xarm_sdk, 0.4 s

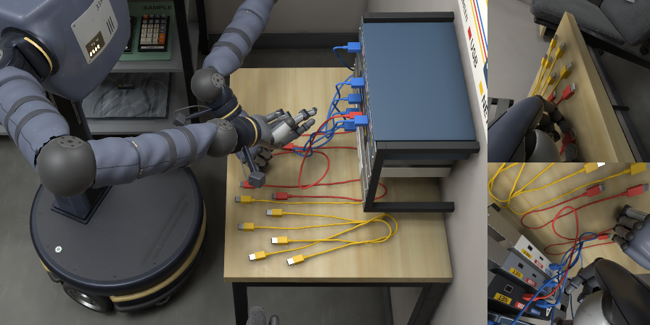R 593 20 198, 59 80 12, -10 22 -97, 23, tips 15 21 125, 15 73 126, 7 44 75, -10 40 66, -22 39 59. L 489 8 0, 37 33 -87, -67 74 0, 6, tips 18 -31 106, 18 -61 107, 7 -44 74, -10 -40 66, -21 -40 59. Camera 886 -827 1394, -26 49 -84, 90 43 -3
right.set_servo_cartesian([592.6, 20.1, 198.0, -83.2, 12.1, -34.9])
right.set_gripper_position(203)
right.move_thumb(15.2, 20.6, 124.6)
right.move_index(15.1, 73.0, 125.7)
right.move_middle(6.6, 44.0, 74.9)
right.move_ring(-10.2, 40.4, 66.0)
right.move_little(-21.5, 39.3, 59.3)
left.set_servo_cartesian([489.5, 8.4, -0.4, -180.0, 29.9, -137.8])
left.set_gripper_position(56)
left.move_thumb(17.7, -30.9, 106.4)
left.move_index(18.3, -60.8, 107.5)
left.move_middle(6.6, -43.7, 74.0)
left.move_ring(-9.9, -40.0, 66.1)
left.move_little(-21.1, -39.6, 59.1)

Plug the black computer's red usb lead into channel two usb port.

right.set_servo_cartesian([580.1, 8.5, 196.7, -72.0, 2.6, -26.5])
right.set_gripper_position(107)
right.move_thumb(15.3, 28.2, 124.6)
right.move_index(15.3, 65.4, 125.4)
right.move_middle(6.6, 44.0, 74.7)
right.move_ring(-10.2, 39.8, 65.9)
right.move_little(-20.9, 39.3, 58.9)
left.set_servo_cartesian([488.7, 8.9, -1.5, -180.2, 30.3, -137.9])
left.set_gripper_position(0)
left.move_thumb(18.5, -37.4, 102.7)
left.move_index(19.5, -53.4, 103.8)
left.move_middle(6.6, -43.7, 71.0)
left.move_ring(-9.9, -40.0, 63.2)
left.move_little(-21.1, -39.6, 57.1)
